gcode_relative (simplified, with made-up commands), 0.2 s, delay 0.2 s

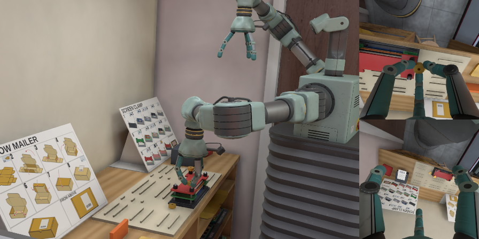R 381 1 512, 0 0 -100, 0 100 0, 142, tips 0 -82 147, 71 41 147, -71 41 147. L 350 391 106, 0 0 -100, -80 60 0, 20, tips 0 18 146, 15 -9 147, -15 -9 147. Base. Camera -283 1517 577, 51 -84 -20, -85 -53 6

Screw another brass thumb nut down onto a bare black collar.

T1 G91 G1 X0.0 Y0.4 Z0.0
T2 G91 G1 X0.6 Y-1.3 Z-5.2 A0.0 B-0.1 C0.7 S4.2
T2 M100 (middle) 0.1 -0.1 1.0
